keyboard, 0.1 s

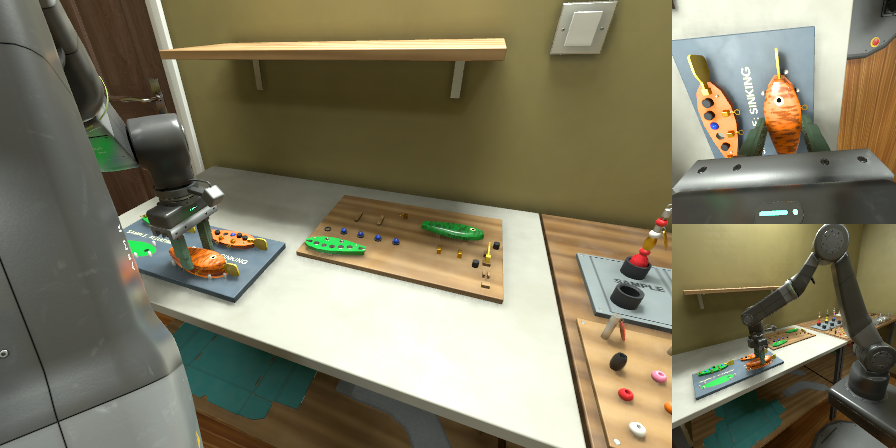R -279 373 504, 0 100 -1, -38 -1 -92, 46. Base. Camera 421, -2 53 85, 100 3 0

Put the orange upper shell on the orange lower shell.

> d1 s1 x6
